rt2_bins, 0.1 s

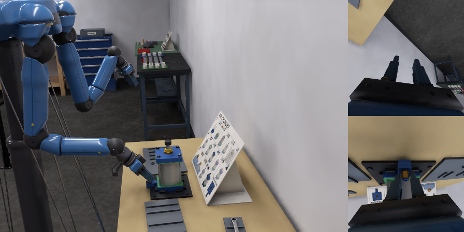R 461 -171 58, 60 21 -77, -32 95 1, 25. L 382 468 334, 39 34 -86, -64 77 0, 37. Base. Camera 504 -1656 843, 5 95 -32, 100 -6 -3

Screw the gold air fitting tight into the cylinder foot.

0 128 128 128 129 129 157 187 128 128 128 128 128 128 155 128 128 128
